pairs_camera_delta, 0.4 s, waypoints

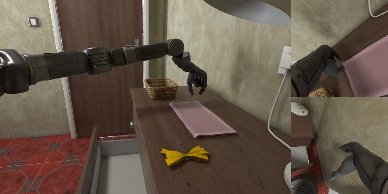R -250 -52 77, 1 95 32, 81 19 -56, 96, tips 15 -12 123, 21 106 124, 4 106 125, -13 107 122, -28 104 102. L 226 -21 760, 4 94 33, -99 8 -12, 12, tips 15 -27 125, 15 -66 125, 6 -44 75, -10 -40 66, -21 -39 59. Camera 1088, -1 -95 -32

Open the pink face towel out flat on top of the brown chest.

R: position x=+0 y=+0 z=+0 rotation rx=+0.0 ry=+0.0 rz=-0.1 | L: position x=-2 y=+36 z=+14 rotation rx=-0.1 ry=+0.0 rz=-0.1 grip=-1 thumb thumb_x=+0 thumb_y=+0 thumb_z=+0 index index_x=+0 index_y=+0 index_z=+0 middle middle_x=+0 middle_y=+0 middle_z=+0 ring ring_x=+0 ring_y=+0 ring_z=+1 little little_x=+0 little_y=+0 little_z=+0
